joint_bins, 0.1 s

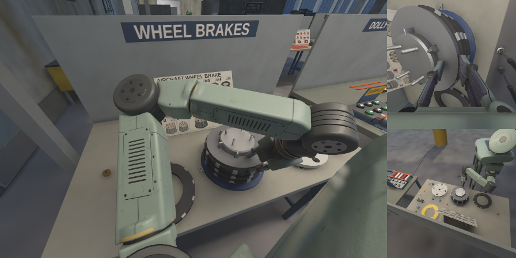R joints 15 115 72 128 79 103 -37, 345 -372 131, 40 -13 -91, -87 27 -42, 33. Torso joints 618. Base. Head -34 40. Camera 225 -48 508, 63 -43 -64, -56 -83 0

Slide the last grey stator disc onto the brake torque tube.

130 129 127 129 126 128 125 65 128 128 128 128 128 128
